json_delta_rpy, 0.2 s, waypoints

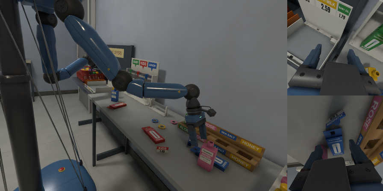R 462 -712 64, 3 -37 -93, 100 -1 4, 76. L 539 338 200, 79 21 -57, 26 -97 0, 74. Base. Camera -146 -933 421, 68 68 -28, 73 -68 10

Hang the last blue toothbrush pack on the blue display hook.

{"right": {"position": {"x": 1.6, "y": -2.5, "z": -5.7}, "rotation": {"roll": 1.2, "pitch": 1.9, "yaw": 0.2}}, "left": {"position": {"x": -0.6, "y": 0.7, "z": 0.3}, "rotation": {"roll": -0.2, "pitch": -0.1, "yaw": -0.3}}}
